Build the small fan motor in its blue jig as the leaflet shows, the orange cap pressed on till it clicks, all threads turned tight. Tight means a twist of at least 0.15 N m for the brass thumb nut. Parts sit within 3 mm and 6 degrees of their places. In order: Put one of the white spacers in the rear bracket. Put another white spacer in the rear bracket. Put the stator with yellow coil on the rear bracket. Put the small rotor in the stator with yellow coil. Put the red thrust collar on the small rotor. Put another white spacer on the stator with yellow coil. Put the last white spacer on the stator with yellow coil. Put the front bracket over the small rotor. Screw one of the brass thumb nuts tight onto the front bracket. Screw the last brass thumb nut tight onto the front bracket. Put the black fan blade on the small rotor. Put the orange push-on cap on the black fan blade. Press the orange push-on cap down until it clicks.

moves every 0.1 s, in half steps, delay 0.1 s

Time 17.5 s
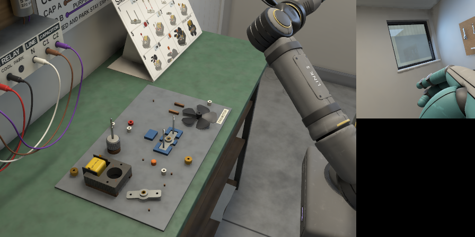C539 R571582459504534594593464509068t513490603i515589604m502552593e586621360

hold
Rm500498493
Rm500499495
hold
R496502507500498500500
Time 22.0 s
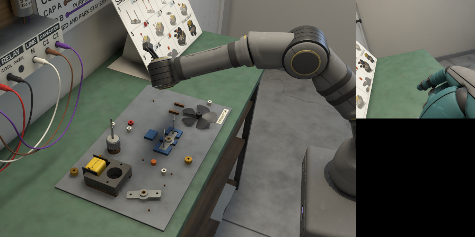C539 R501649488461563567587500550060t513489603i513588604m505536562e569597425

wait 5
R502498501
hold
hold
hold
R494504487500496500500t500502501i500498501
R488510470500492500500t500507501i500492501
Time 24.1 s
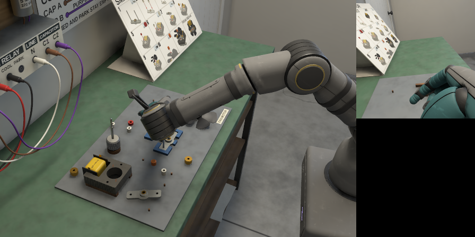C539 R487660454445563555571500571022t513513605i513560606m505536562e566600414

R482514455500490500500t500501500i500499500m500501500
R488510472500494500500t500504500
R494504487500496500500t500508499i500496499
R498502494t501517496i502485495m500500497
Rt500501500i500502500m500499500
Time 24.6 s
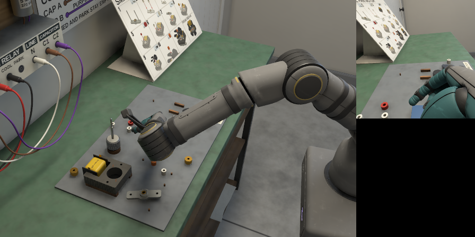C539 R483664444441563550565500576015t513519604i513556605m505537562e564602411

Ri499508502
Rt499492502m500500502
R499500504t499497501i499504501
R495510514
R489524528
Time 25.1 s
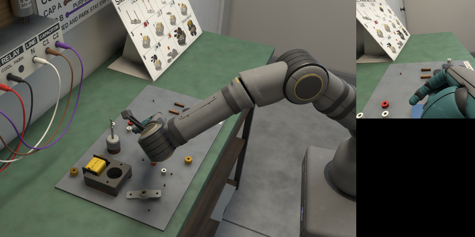C539 R483664443440563550564500577014t513521604i513558606m505537562e564602411

R481538544
R474550557
R472556566
R472556564
R473552555
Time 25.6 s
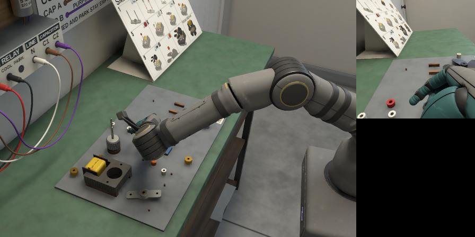C539 R478673453441563550564500577014t512521605i513558606m505537562e560609414

R478544541
R484532527
R490520515
hold
hold
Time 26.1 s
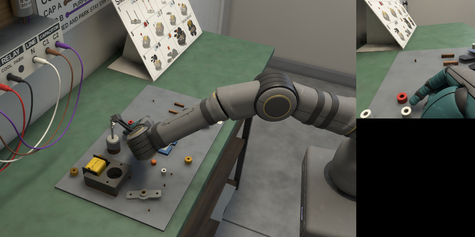C539 R474681461441563550564500577014t512521605i513558606m505537562e556619417

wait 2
Rt500506500i500494500
hold
Rt500506500i500494500
Rt500505500i500494500
Rt500505500i501494500
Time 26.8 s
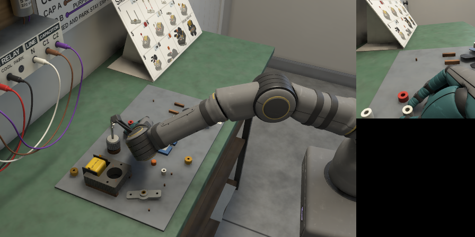C539 R474682462440563550564500577007t512525605i513553606m505537562e556620417

Rt500505500i501493500
R501500502t501503499i501495499
Rt501506498i501493497m500500497
Ri501494497
Rt500510498i501491498
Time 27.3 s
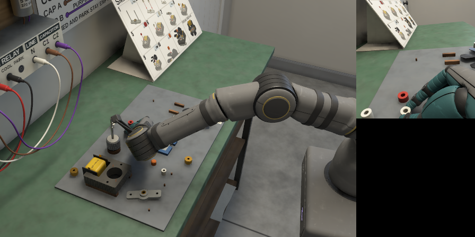C539 R474682462440563550564500577003t513528605i513549606m505537562e556620417

R501494502m500500497
R502484499
R507468496
R515450488500502500500m500500498
R527434478500504500500
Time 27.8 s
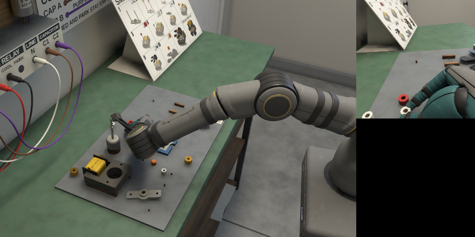C539 R474680461440563550564500577002t512529605i513549607m506537558e556618417

R541420466500508500500
R554418454500510500500
R567426443500512500500
R576444436500514500500
R581462433500516500500
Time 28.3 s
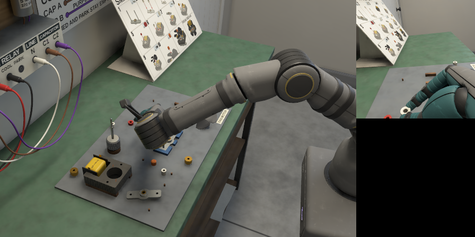C539 R483664453443563553568500573002t512529605i513549607m506537556e564603414

R576484436499514498500
R565506447499512498500
R548518462499510498500t502508498
R532520473
R519514485500504500500
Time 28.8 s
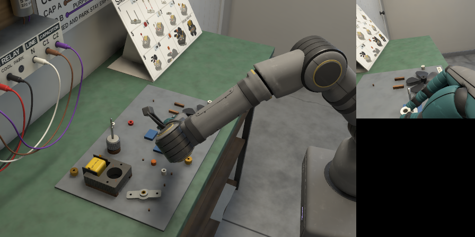C539 R499661440448563558574500567002t512529605i513549607m506537556e571594410

hold
hold
hold
hold
R499500511499502498500
R495502520501502498500
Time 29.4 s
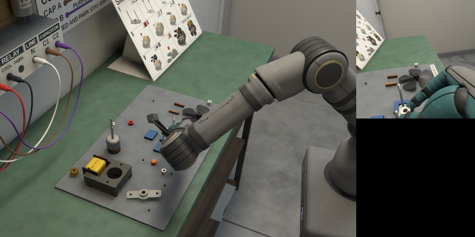C539 R501662438449563559576500565002t513529605i513549607m506537556e571594409

R491504529503500497500
R490504532
R491504527504500499500
R495502518
R496504509502500499500
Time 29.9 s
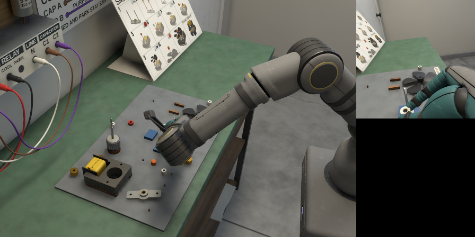C539 R500663443450562560576498565002t513529605i513549607m506537556e569596411

R499504504
R501508502
R501510502
R501514502
R501518502
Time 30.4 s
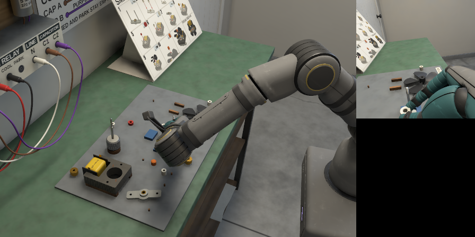C539 R499664444450562561576497565002t513529605i513549607m506537556e568597411

R501526502
R501534502
R501544502
R501552502
R500550500
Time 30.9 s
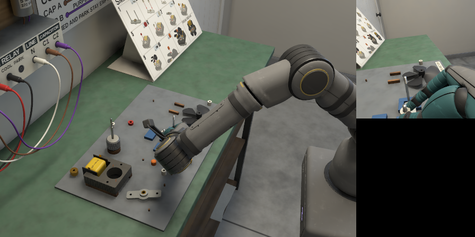C539 R499671444451562561576497565002t513529605i513549607m506537556e566600411

R500542500
R500530500
R501522502
R501512502
hold
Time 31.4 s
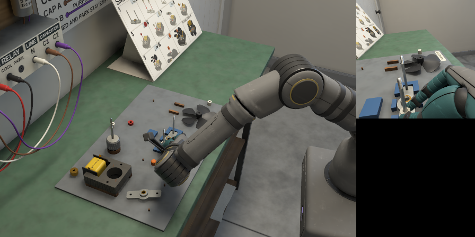C539 R499680444451562561576497565002t513529605i513549607m506537556e563605410

hold
hold
Rt500504499i501495499
Rt499500500i500499500
Rt500499500i500501500
Rt500498500i500501500
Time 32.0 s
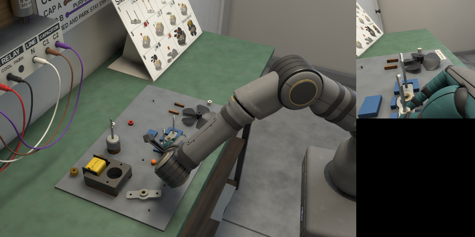C539 R499681444450562561576497565003t513528606i513550607m506537556e562605410

Rt501498500i500502500
Rt500498500i499504500
Rt500493499i499512499m500500502
Ri499516498m500500504
Rt500496499i499510498m500500502
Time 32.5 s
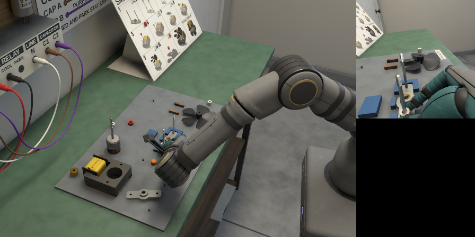C539 R499681444450562561576497565008t513524606i513552607m506537556e562605410

Rt500501500i500500499m500500502
Rt500502500m500500502
hold
R507496494
R516488481500498500500i500499500m500500502
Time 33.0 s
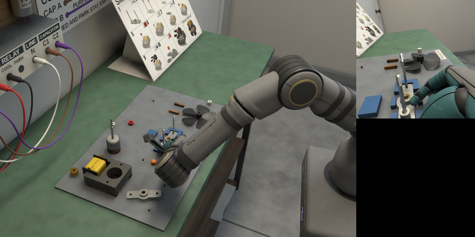C539 R499681444450562561576497565013t513522605i512558606m506537560e562605410

R523482469498490501500
R524482465498478499500
R517486464498468499500
R513490463497462497500
R511494464497458497500
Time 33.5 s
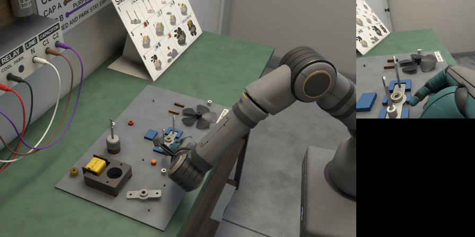C539 R503678438446563556570497571012t513522605i513557606m506536562e567598409

R511494464497456497500
R509494464498456499500
R509492464497456497500
R507494465495456497500
R507494465495456497500
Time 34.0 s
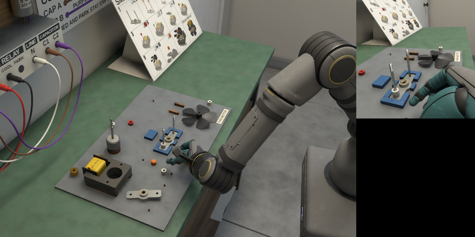C539 R504677429432564534543498590012t513522605i513557606m506537562e575590408

R506494467496460499500
R507494473498466499500
R505496480498474499500
R503498487499482498500
R500498494499490498500
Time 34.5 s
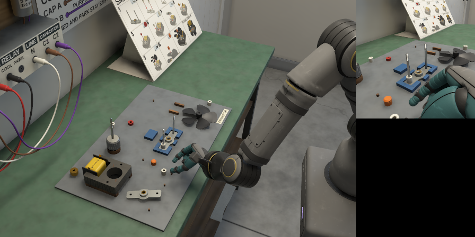C539 R506676420426566509511500599012t513522605i513557606m506537562e583585409

hold
R500498500498498501500
hold
hold
hold
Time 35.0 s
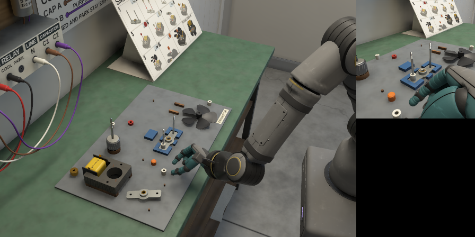C539 R506675419426567505507500600012t513522605i513557606m506537562e584584409

R492508508t500499500i500501500
R483516513502500499500
R474528517
R469532517
R474530511
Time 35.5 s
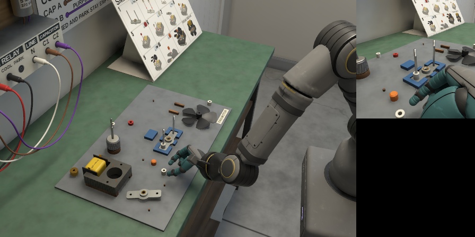C539 R503679421426567505506500600014t513521605i513558606m506537562e581586409

R483520507e481516491
R492510502
hold
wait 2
Rt500506500i500494500
hold
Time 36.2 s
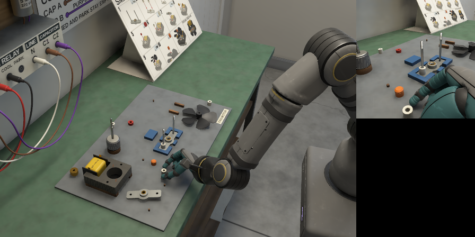C539 R500682422426567505507500600014t513521605i513558606m506537562e576589408

Rt500506500i501494500
Rt500506500i501493500
Rt500506500i501494500
Rt500501499i500496499
Rt500505498i500494498m500500499
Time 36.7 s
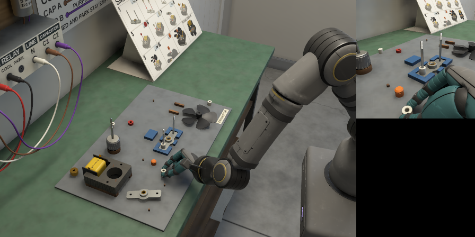C539 R500682422426567505506500600004t513528605i513551606m506537562e577589408

Rt500507497i501494497m500500497
Rt501509498i501494498
Rt501508498m500500497
R501494502t501507498i501493498m500500497
R501484504
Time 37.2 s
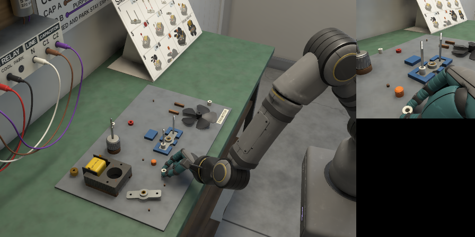C539 R500682422426567505506500600002t513529605i513550606m506537559e577589408

R503470512
R506458523m500500498
R513446540
R520434559500502500500
R525434576
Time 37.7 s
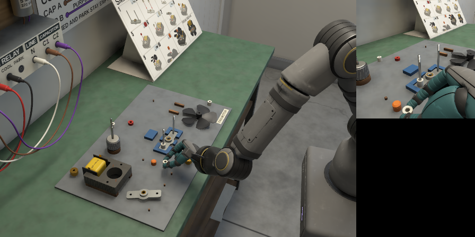C539 R501676425426567505506500600002t513529604i513550606m506537556e582585410

R528440590
R530452596
R530462597
R531478591500502500500
R528492580
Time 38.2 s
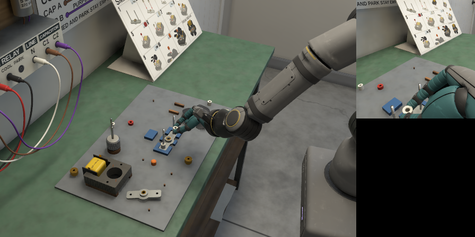C539 R507663444426567505507500600002t513529604i513550606m506537556e596578415

R520502561
R513504542
R507504525
R504502514
hold
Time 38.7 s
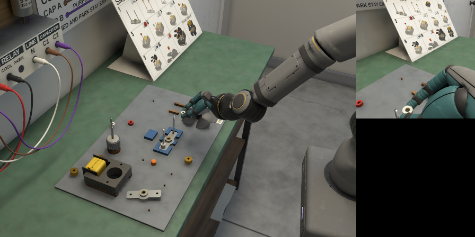C539 R512662457426567506508500600002t513529604i513550606m506537556e599577417

hold
hold
R490502503
R481502507
R470504510501500498500
R466502513
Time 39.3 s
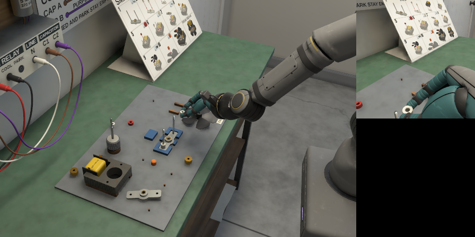C539 R511663458426567506508500600002t513529604i513550606m506537556e598577418

R472504510502500499500
R483502507
R493504504
R497504503
R499508502
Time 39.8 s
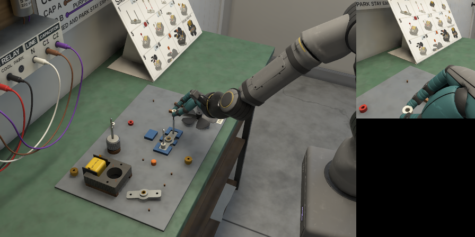C539 R506664460426567507508499600002t513529604i513550606m506537556e593579418

R500510500
R500514500
R500518500
R501526502
R501536502
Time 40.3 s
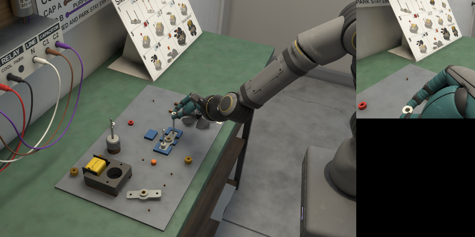C539 R506666460426567507508498600002t513529604i513550606m506537556e591580419

R501546502
R500552500
R500550500
R501542502
R501532502
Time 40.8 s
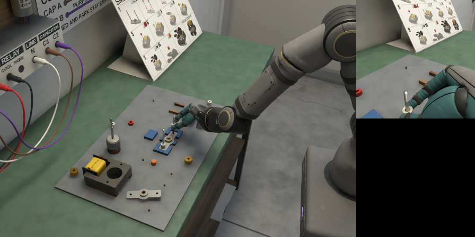C539 R506676460426567507508498600002t513529604i513550606m506537556e584584420

R501522502
hold
R500504500
hold
hold
Rt501503499i501496499
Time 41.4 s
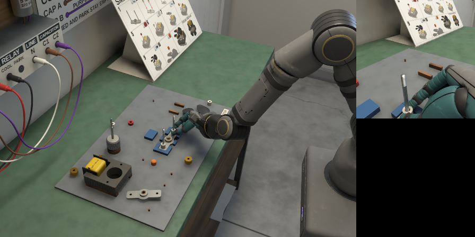C539 R506681460426567507508498600002t513529604i513550606m506537556e581586421

Rt500501500i500499500
Rt500499500i500501500
Rt500498500i500502500
Rt500498500i500502500
Rt500497500i499503500
Rt500496500i499505500m500500502
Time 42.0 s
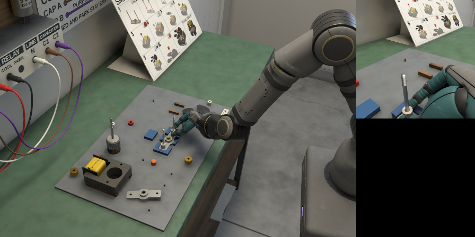C539 R506681460426567507508498600006t513526605i513552606m506537556e581586421

Rm500501503
Rm500501503
Rm499501503
hold
Ri500499499
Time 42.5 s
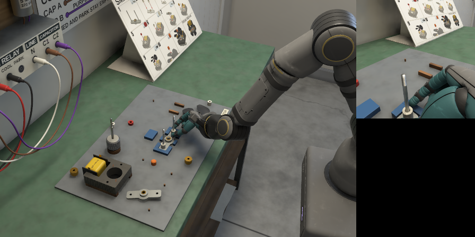C539 R506681460426567507508498600012t512523605i512557606m505538560e581586421

R506496500m500500501
R518490499
R531476498
R538460496m500499501
R543444490
R544430486
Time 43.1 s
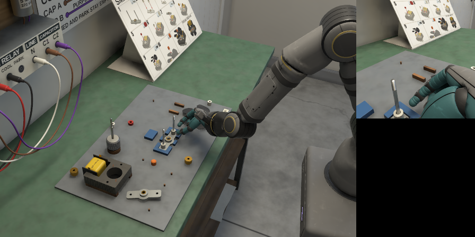C539 R510677459426567507508498600012t512523605i512556605m505538561e586583420

R541424485m500500501
R536430486m500500501
R528442490
R521458492
R513472494
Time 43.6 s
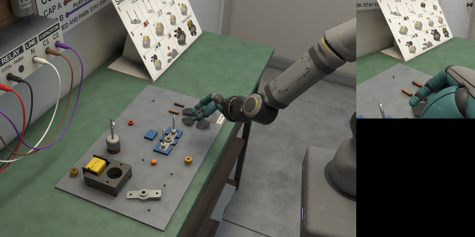C539 R519663456426567507508498600011t512523605i512556605m505537562e605575416

hold
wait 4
R499498502
hold
hold
R499500502
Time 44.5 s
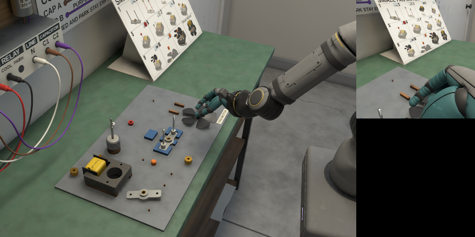C539 R521658455426567507508499600011t512523605i512556605m505537562e610574416

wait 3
Rt500499500i500502501m500500501
Rt500492501i500510502m500500509
Rt500481502i501521502m499512529
Rt500473500i502525499m497537540
Rt500474497i504522497m497549532
Ri505513497m500537515
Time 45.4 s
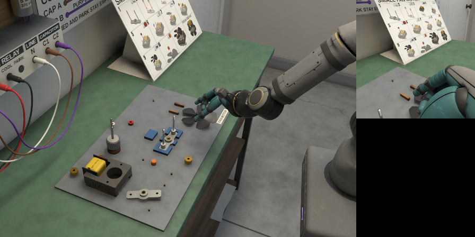C539 R521659455426567507508499600054t512502606i514579607m503556599e609574416

Rm501521502
Rm501510499
hold
hold
R491498498500498500500
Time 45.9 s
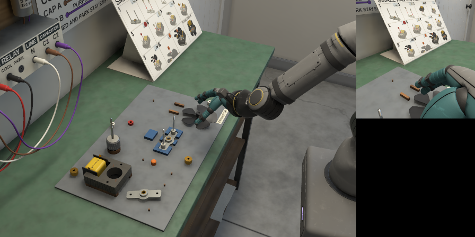C539 R521659455426567507508499600081t512489603i518589604m504589605e609574416

R473494491501490502500
R442488476499478504500
R408480458497466505500
R380474439497454505500
R362472419499442502500
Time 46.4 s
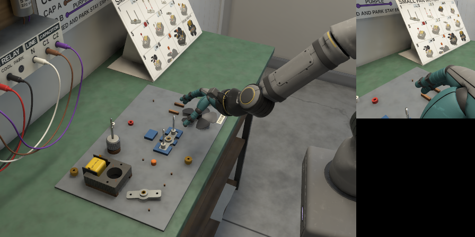C539 R509656450425566496494499600081t512489603i518589604m504589605e606575416

R353476401502432499500
R354480390505426495500e424528502
R365492383510422489500e417536498
R380504385518422481500
R400518398524428475500
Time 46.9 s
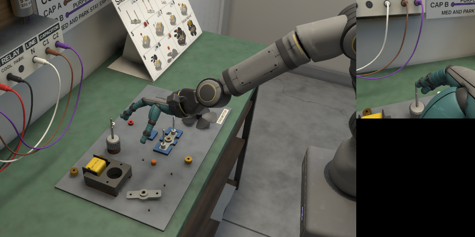C539 R480652429437568463448498585081t512489603i518589604m504589605e590580417

R417530417533436468500e417558498
R437540442539444467500e423562498
R450546470544456465500e428566494
R461544494547466469500e436566492
R468538511549478472500e445564488
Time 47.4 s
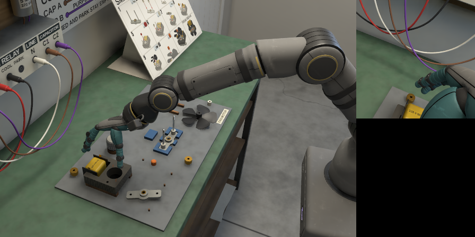C539 R462661411480591464412500548081t512489603i518589604m504589605e572593415

R475530523546488477500e455558487
R481520530542494480500e464552489
R487512528536498486500e473542491
R492506523527500491500
R496504516517502495500
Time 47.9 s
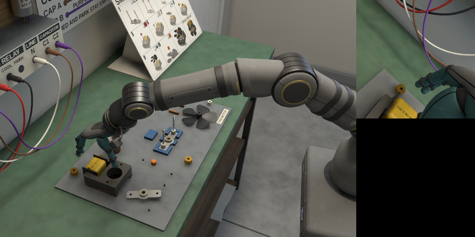C539 R458667417498600495409501541081t512489603i518589604m504589605e562606413

hold
R499498504
hold
hold
R501500502
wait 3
R502500501
hold
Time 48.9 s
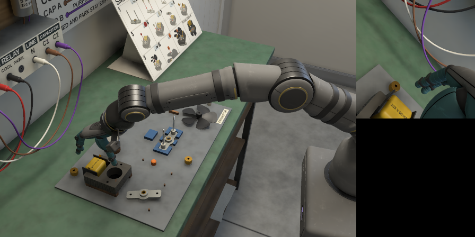C539 R458668419500600500409500542081t512489603i518589604m504589605e560609412

hold
hold
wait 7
R500508500t500508501i500496501m500495500
R502520499i500495501m500494501
R501536498500498500500t500506501i500494500m500494500
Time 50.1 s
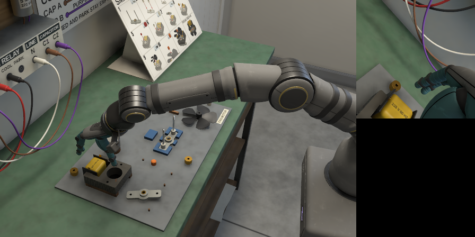C539 R458668419500600500409500542081t512493604i518586605m504587605e560608412

R501544498t500505501i500498500m500498500
R502546499t500501500i500498500m500498500
R500538500
R501526502t500499500
R501518502
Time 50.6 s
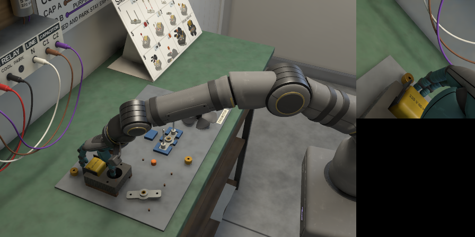C539 R458678418500600500409500541072t513498604i518582605m504582605e559611411

hold
hold
R501500502
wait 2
Rt500505500i500495500m500495500
hold
Rt500505500i500495500m500495500
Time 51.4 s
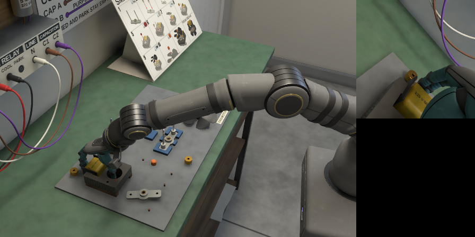C539 R458679418500600500409500541070t513498605i518580605m504581605e559612411

Rt500504500i500495500m500495500
Rt500505500i500495500m500495500
Ri500495500m500495500
Rt500504500i500495500m500495500
Rt500504500i499500500m500495500
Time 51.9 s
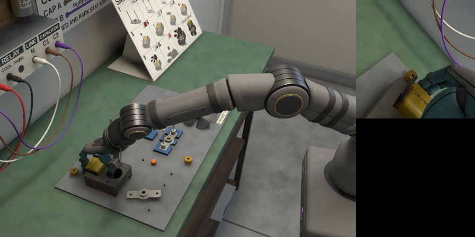C539 R458679418500600500409500541054t513506605i518572605m504573605e559612411

Rt500499500m499500500
Rt501512499i500492499m500497499
Rt501524496i500483498m500492498
Rt502533493i500478497m500488498
hold
Rt502533492i499477496m500486498
R502492501
R502482501
R503466503
R504448507
